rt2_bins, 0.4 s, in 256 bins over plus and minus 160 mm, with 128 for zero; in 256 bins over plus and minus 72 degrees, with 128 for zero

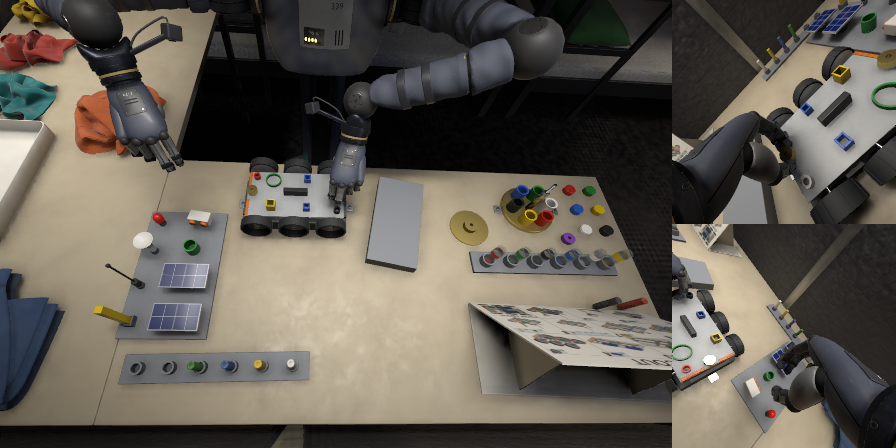R 481 -290 243, 0 1 -100, 91 42 0, 25, tips 15 27 124, 24 67 125, 6 67 125, -10 40 66, -21 39 59. L 446 42 80, 0 0 -100, -98 21 0, 19, tips 16 -30 124, 23 -64 125, 6 -64 125, -10 -41 57, -22 -41 52. Base. Camera 883 -7 744, -46 6 -89, 1 100 6

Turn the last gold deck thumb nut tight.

0 128 128 128 128 128 128 189 128 128 128 128 128 128 128 128 128 128 128 128 128 128 128 127 127 127 129 129 56 245 128 128 128 128 128 128 128 128 128 127 127 128 128 127 127 128 128 128
